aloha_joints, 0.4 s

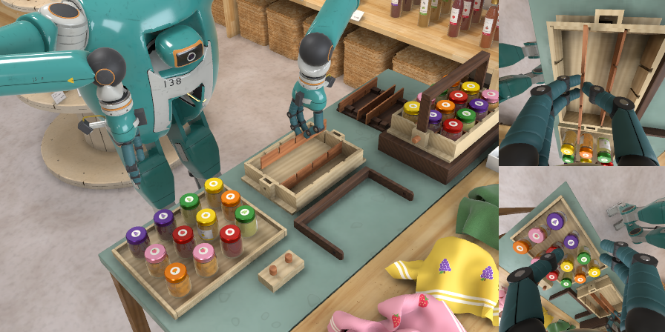R joints 87 92 -67 129 102 -85 -93, 358 -292 995, 1 1 -100, -86 51 0, 54, tips 0 -36 145, 12 35 146, -12 35 146. L joints 87 51 -74 99 -86 85 65, 445 121 893, -12 -4 -99, 99 -1 -12, 0, tips 0 8 145, 12 -7 146, -12 -7 146. Torso joints 468. Base. Camera 1193 -651 1711, -60 47 -65, 67 74 -8
[1.521, 0.893, -1.293, 1.725, -1.508, 1.482, 1.128, 0.00, 0.000, 0.008, 0.145, 0.012, -0.007, 0.146, -0.012, -0.007, 0.146, 1.517, 1.612, -1.170, 2.243, 1.777, -1.477, -1.616, 0.43, 0.000, -0.036, 0.145, 0.012, 0.035, 0.146, -0.012, 0.035, 0.146, 0.468, 0.000, 0.000, 0.000]

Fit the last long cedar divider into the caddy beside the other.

[1.508, 0.890, -1.302, 1.728, -1.530, 1.467, 1.133, 0.00, 0.000, -0.017, 0.130, 0.012, 0.013, 0.136, -0.012, 0.013, 0.136, 1.517, 1.612, -1.170, 2.243, 1.777, -1.477, -1.616, 0.43, 0.000, -0.036, 0.145, 0.012, 0.035, 0.146, -0.012, 0.035, 0.146, 0.468, 0.000, 0.000, 0.000]
